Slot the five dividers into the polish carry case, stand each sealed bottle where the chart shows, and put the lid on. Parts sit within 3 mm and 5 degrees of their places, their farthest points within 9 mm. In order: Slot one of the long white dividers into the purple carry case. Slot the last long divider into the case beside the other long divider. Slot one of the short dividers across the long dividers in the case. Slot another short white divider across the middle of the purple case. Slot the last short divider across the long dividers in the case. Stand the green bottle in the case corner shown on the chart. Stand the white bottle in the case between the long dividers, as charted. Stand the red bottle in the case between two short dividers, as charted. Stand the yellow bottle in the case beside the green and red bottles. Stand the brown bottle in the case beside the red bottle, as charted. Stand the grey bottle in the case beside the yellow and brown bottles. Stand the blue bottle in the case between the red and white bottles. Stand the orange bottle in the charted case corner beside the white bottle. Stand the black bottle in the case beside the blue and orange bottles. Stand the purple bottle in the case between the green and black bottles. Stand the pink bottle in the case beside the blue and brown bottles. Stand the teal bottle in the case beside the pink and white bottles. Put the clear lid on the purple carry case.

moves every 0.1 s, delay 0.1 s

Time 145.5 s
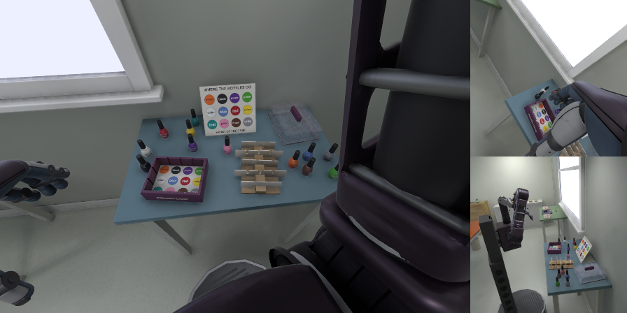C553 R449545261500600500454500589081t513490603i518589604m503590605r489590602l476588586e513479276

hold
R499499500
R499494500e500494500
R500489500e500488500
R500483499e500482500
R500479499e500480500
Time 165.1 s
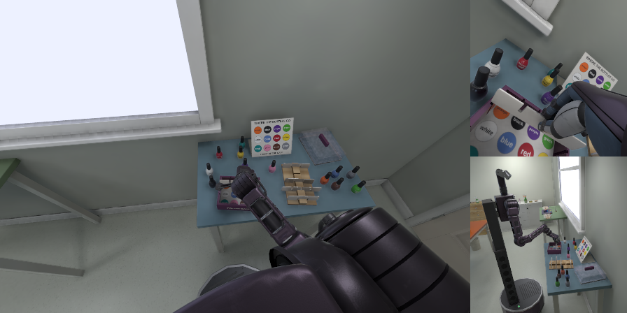C553 R503658339496600508513493599000t512533605i519542605m505544605r491536547l482535543e546627261

R499501500
hold
hold
hold
R499499499500498500500
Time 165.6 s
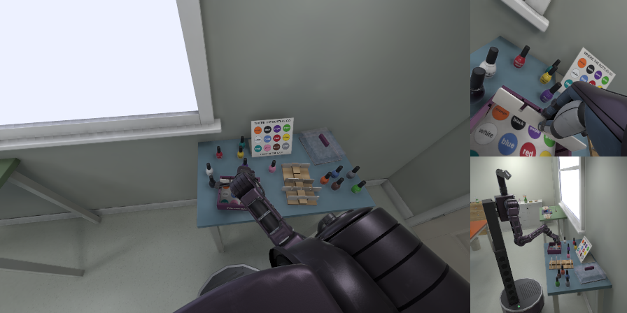C553 R503659339495600508518493598000t512533605i519542605m505544605r491536547l482535543e544627261

R499499499500495501500
hold
hold
hold
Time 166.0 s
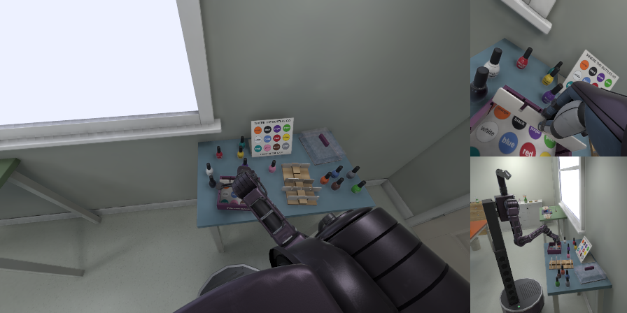C553 R503658339494600507514494599000t512533605i519542605m505544605r491536547l482535543e546627261

R499503500i499493497
R500506500500499500500
R500507500500499499500
R500505500500500498500
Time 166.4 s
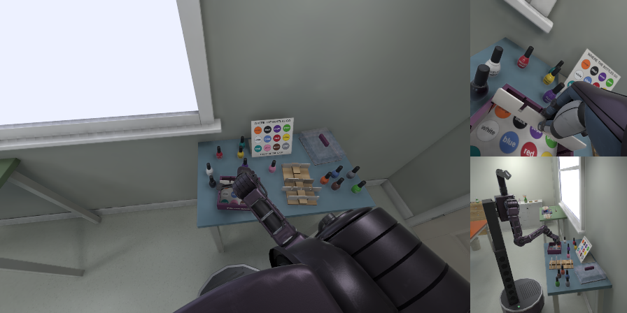C553 R503660339493600507513494599000t512533605i520542605m505544605r491536547l482535543e546627261

R499503499500500497500
R498503499
hold
hold
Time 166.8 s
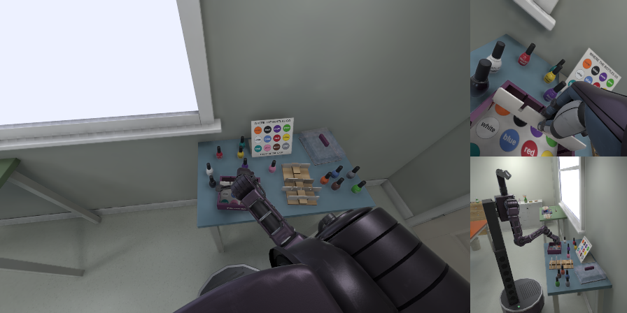C553 R503662339497600507513493599000t512532605i520542605m505544605r491536547l482535543e546627261

hold
R500505500500501499500
R500511500
R500514500
R500514499
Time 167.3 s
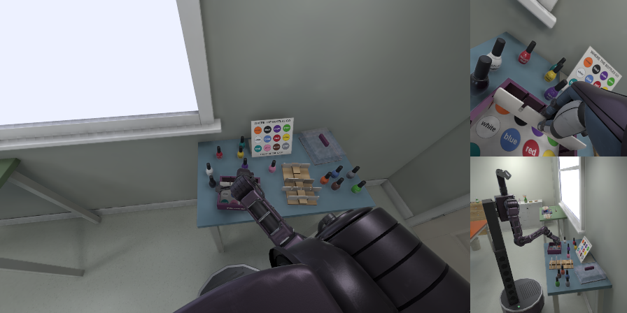C553 R503664339497600507513493599000t513532605i520542605m505544605r491536547l482535543e545627261

R500513499
R500511500
R500508500
R499505500
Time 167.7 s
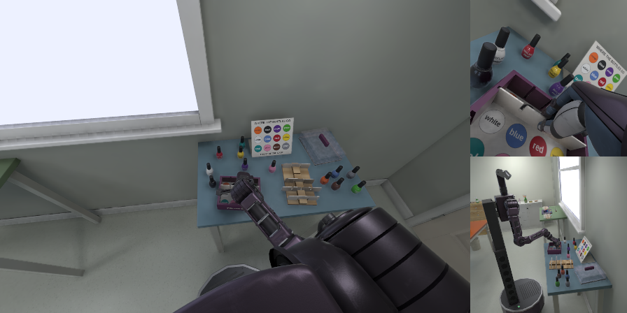C553 R503669339497600507513493599000t513532605i520542605m505544605r491536547l482535543e545627260

R499503499
hold
hold
hold
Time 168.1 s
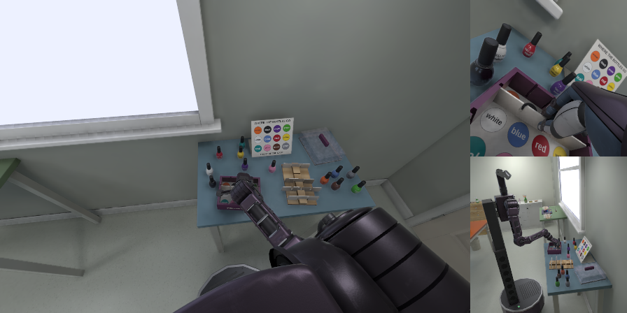C553 R503671339497600507513493599000t513533605i520542605m505544605r491536547l482535543e544627260

R500501500t502511496i499497499m500496498
Rt501500500i500501500m500499500
Rt500498500i500502501m500502500
Rt500496500i500506501m500504500
Rt500493499i500512500m500509499r500500501l500500501
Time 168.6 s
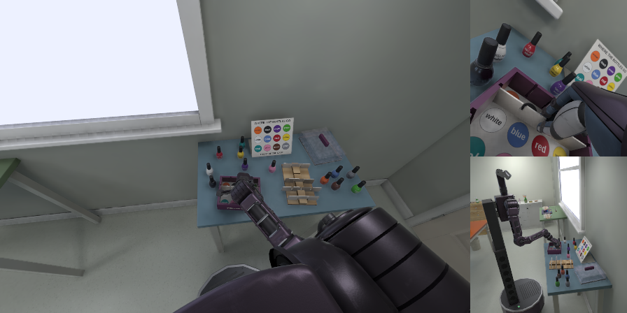C553 R503671339497600507513493599002t512530605i520543606m505545605r491536547l482535543e545627260

Rt500493499i500512499m500507500r500498505l501498502
Rt500498499i500509499m500504500r500499504l500498504
Rt500501500i500502499r500498504l500499503
R499496500t500501500m500501500r500500504l500500502
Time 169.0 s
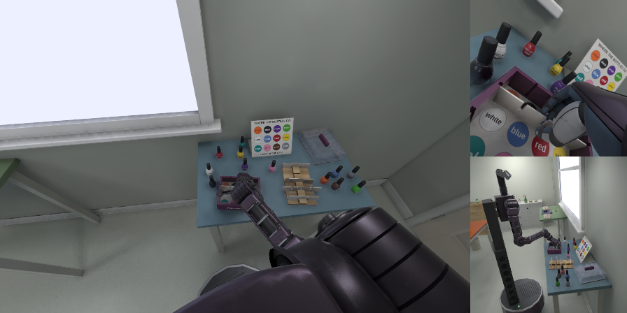C553 R503671339497600507513493599016t512525604i520555606m505552605r492534551l482533546e544627260

R499489500r500500504e504499504
R501480500l500500501
R504472501l500500501
R516469504500499499500l500500501
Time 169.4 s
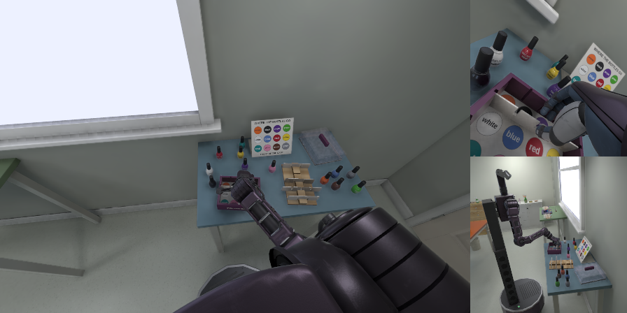C553 R504665339497600507513493599015t512525604i520553605m505553605r492534555l482533547e546627261

R532472509500498499500l501500501
R547479509500498499500l501500501
R555488505500498499500l500500501
R557493500500497499500l500500501
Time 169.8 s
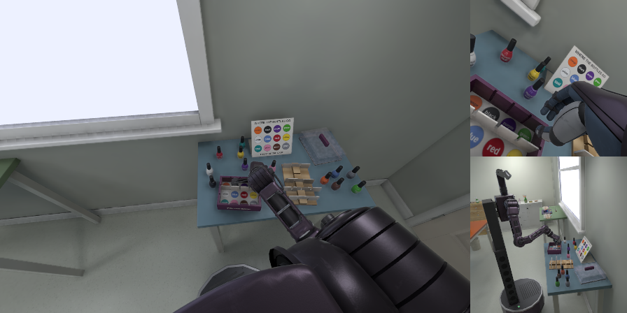C553 R516656342498600507511493599015t512525604i520553605m505553605r492534555l482533549e556624263

R558495496501497499500l500500501e551475486
R558495492501498499500
R558496490500498499500
R556499490500498499500
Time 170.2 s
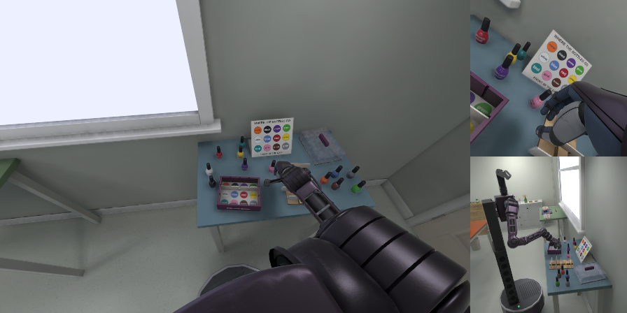C553 R539653341499600508507492599015t512525604i520553605m505553605r492534555l482533550e576614257

R554504491501498499500
R546512493501498499500
R534521496500498499500
R519524499
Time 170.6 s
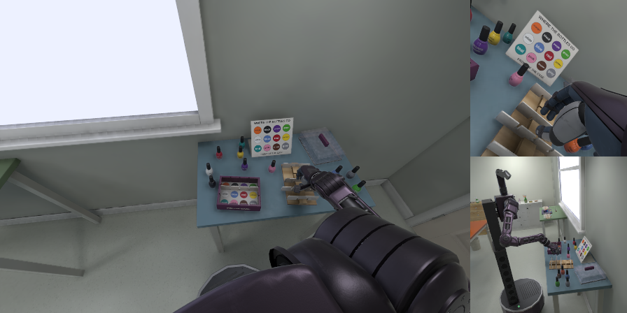C553 R563656337499600509503492600015t512525604i520553605m505553605r492534555l482533550e588603250

R508521500
R501514500
hold
hold
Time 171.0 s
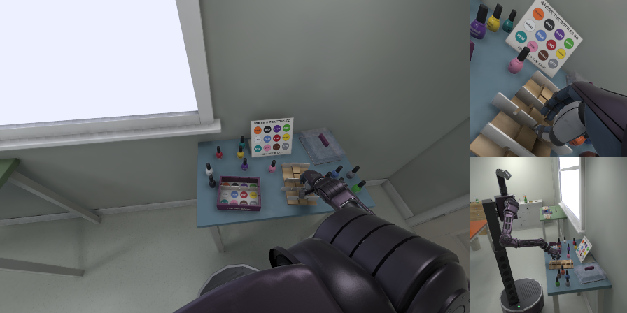C553 R567663337500600508503492600015t512525604i520553605m505553605r492534555l482533550e588603249

hold
R499500500
R499501500
R499506501
R499511503500499499500
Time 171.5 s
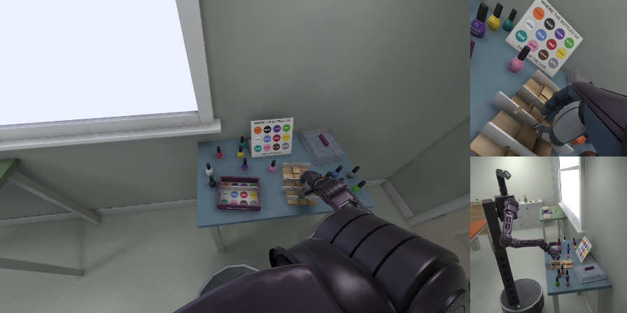C553 R567664337500600508503492600015t512525604i520553605m505553605r492534555l482533550e588603249

R499515502
R499514501
R499509500
hold
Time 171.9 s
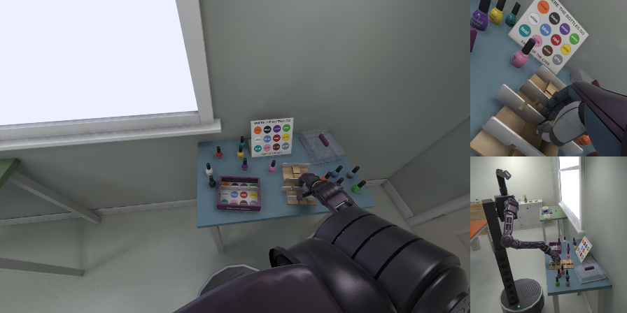C553 R567669338500600508502492600015t512525604i520553605m505553605r492534555l482533550e586605250

hold
Rt500504500i500496500m500496500
hold
Rt500504500i500496500m500495500
Rt500504500i500496500m500495500
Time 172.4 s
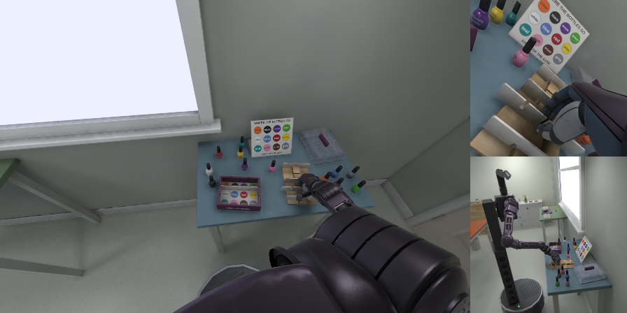C553 R567670338500600508502492600010t513528604i520550605m505550605r492534555l482533550e586606250

Rt500504500i500496500m500495500
Rt500504500i500495500m500495500
Rt500504500i500495500m500496500
Rt500503499i500499499m500498499
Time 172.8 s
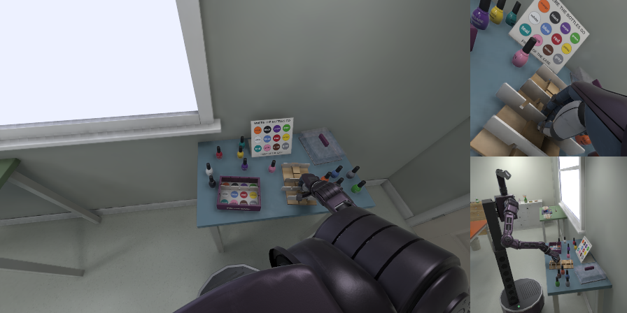C553 R567670338500600508502492600002t513531604i520546605m505546605r492534555l482533550e586606250

Rt501510496i499497498m500496497r500500499l500500499
Rt502517493i498494497m499493496r500500497l501500498
R498499500t502517493i498493497m499492496
R498495500i498492497m499491496l501500498
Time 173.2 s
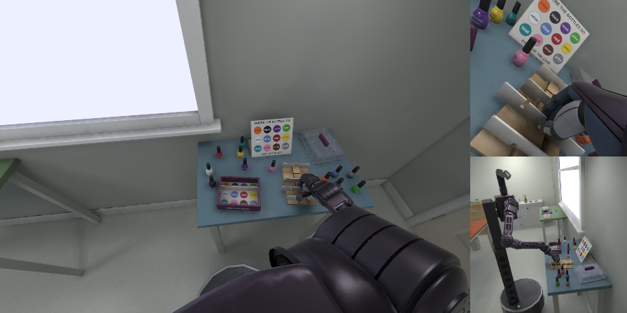C553 R567670338500600508502492600000t513533604i520545605m505545605r492534554l482533549e586606250

R499490500r500500498l500500498
R500485500r500500498
R499481500m499492495r500500498l500500498
R496474500
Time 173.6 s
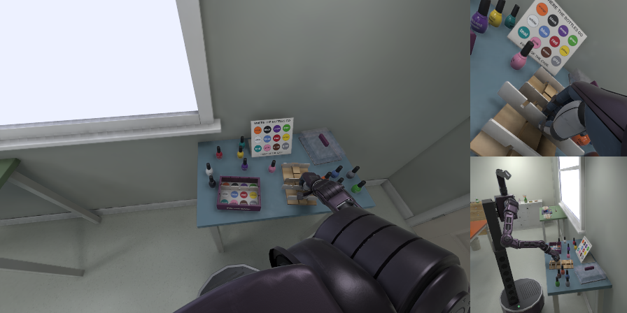C553 R567666338501600508502492600000t513533604i519545605m505544605r492534551l482533546e587604250

R490468499500500501500r500500498l500501498
R476467497
R461472495e494507503
R448481494500501500500t501516493r500501498l500501499e484518506
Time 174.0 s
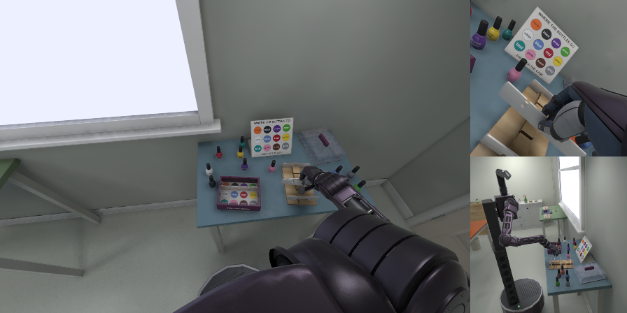C553 R563655337500600508502492600000t513533604i519545605m504544605r492534549l482534544e589602249

R442490493500501501500
R439495492
R439496492500500501500
R440496492500500501500
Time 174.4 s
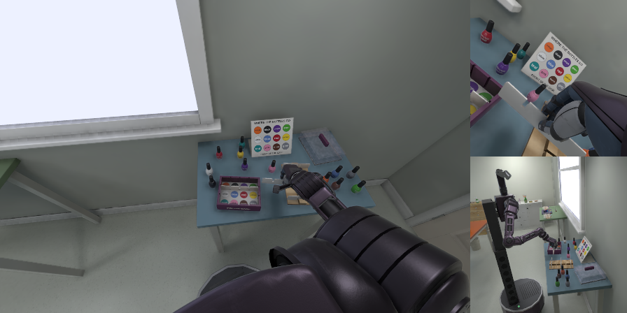C553 R541649334499600509503491600000t512533604i519545605m504544605r492535548l482535543e580611252

R440497492
R441500492500501501500
R445504493
R455511494500500501500e456515495
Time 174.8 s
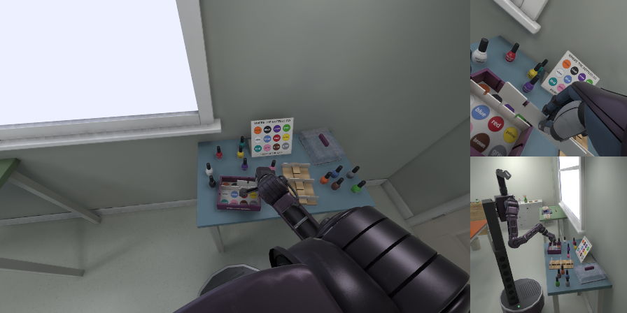C553 R517648331498600509504491600000t512533604i519545605m504544605r492535548l482535543e562622255

R467517496
R481518497500500501500
R492516498
R498510499
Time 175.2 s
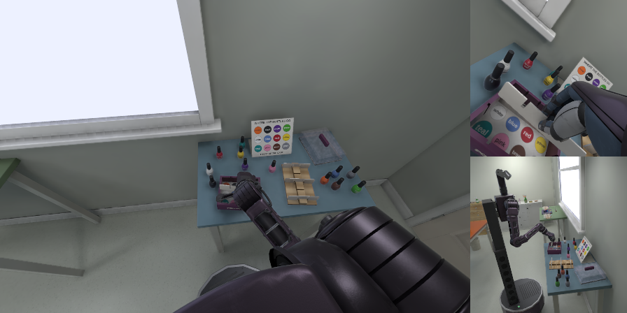C553 R503654329497600509505491600000t512533604i519545605m504544605r492535548l482535543e549627253

hold
hold
hold
R499502499500498500500
R499504499501497501500t500515494r500501499
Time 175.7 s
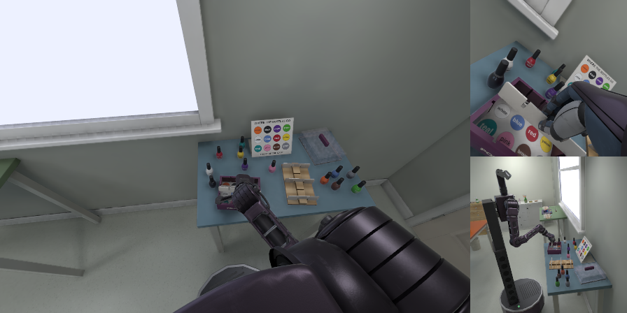C553 R502656329497600509505491600000t512533604i519545605m504544605r492535548l482535543e548627252

R500506500501496501500
R500505500501496501500
hold
R499501499
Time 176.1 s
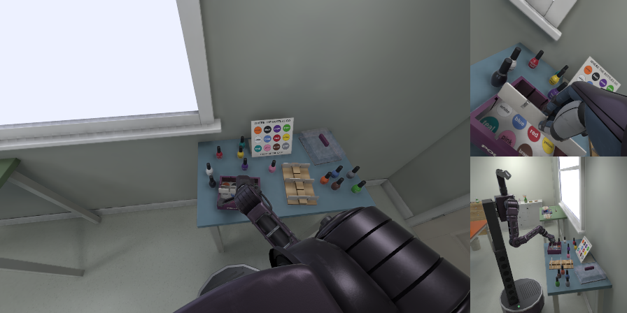C553 R502658329495599510500490600000t512533604i519544605m504544605r492536547l482535543e551626252

hold
hold
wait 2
R499500501499501500500
R499503501
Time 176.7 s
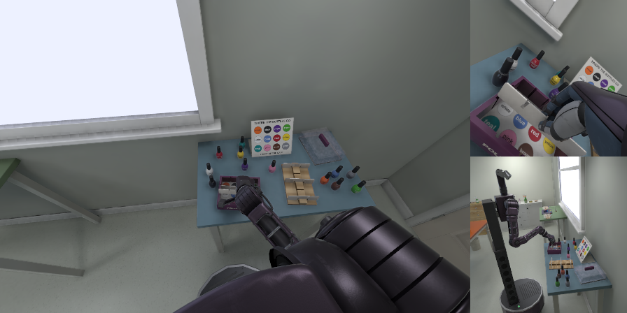C553 R502659329495599510499490600000t512533604i519544605m504544605r492536547l482535543e551626252

R499506500500501500500
R499506499500501499500
R500504499500500498500
R499503500500500497500
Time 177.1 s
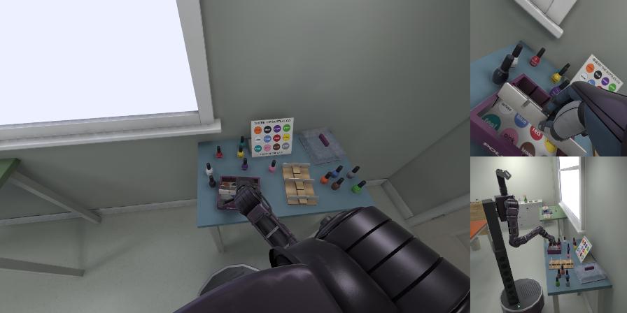C553 R502661329496599509501491600000t512533604i519544605m504544605r492536547l482535543e550626252

R499503500
R499502500
R499501500500500499500
hold
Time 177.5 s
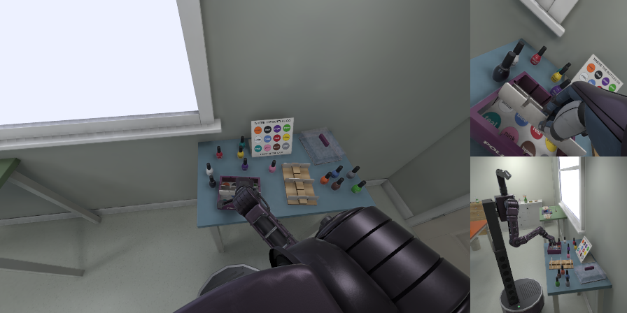C553 R502662329498600509500491600000t512533604i519544605m504544605r492536547l482535543e550626252

hold
R500505499
R500511499
R500514499
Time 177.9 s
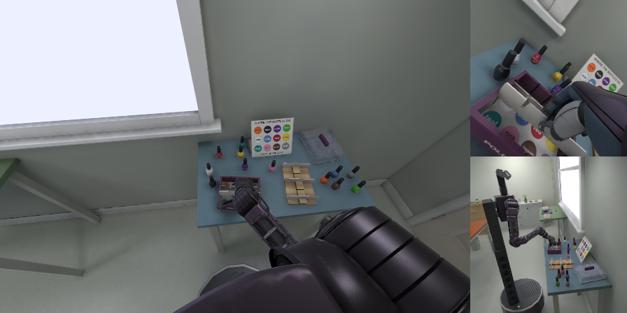C553 R502663329499600509500491600000t512533604i519544605m504544605r492536547l482535543e549626252

R500514500
R500513500
R500511500
R500508500
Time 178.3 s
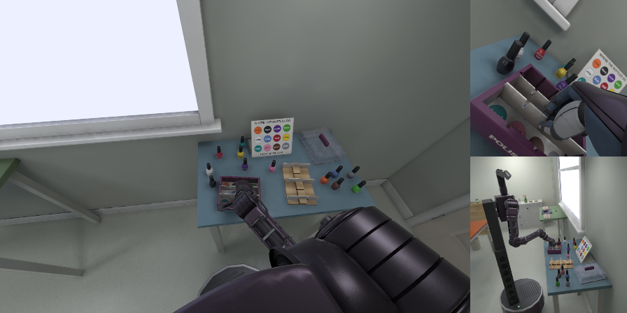C553 R503668329499600509500491600000t512533604i519544605m504544605r492536547l482535543e549626251

R500506499
hold
Rt499516494m501493497
R500501500
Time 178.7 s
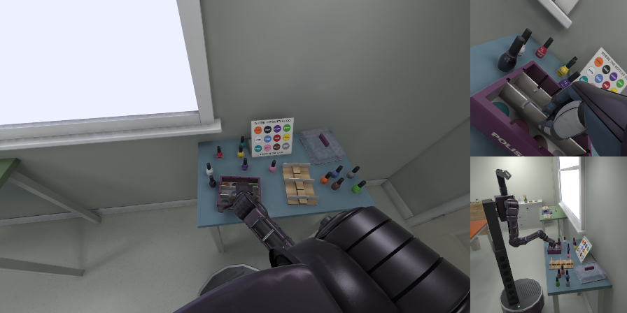C553 R503671329499600509500491600000t512533604i519544605m504544605r492536547l482535543e549626251

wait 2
Rt499508497i499496498m499496498
Rt499500500i500499500m499500500
Rt500498500i500502500m500502500
Rt500496500i500504500m500504500
Rt500494500i500506500m500508500r500500501l500500501
